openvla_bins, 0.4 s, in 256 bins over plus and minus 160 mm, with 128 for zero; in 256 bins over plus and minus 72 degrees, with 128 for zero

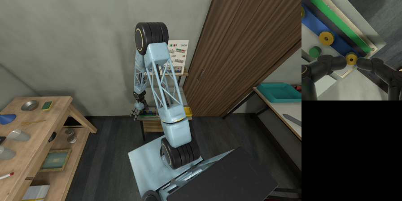R -93 115 1047, 0 63 78, -74 52 -42, 16, tips 0 -21 158, 30 114 166, 0 18 160, -30 115 165. Camera 936, 0 -63 -78

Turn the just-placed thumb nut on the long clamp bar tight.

128 127 128 128 172 182 1 128 128 128 128 120 133 128 130 129 128 121 133
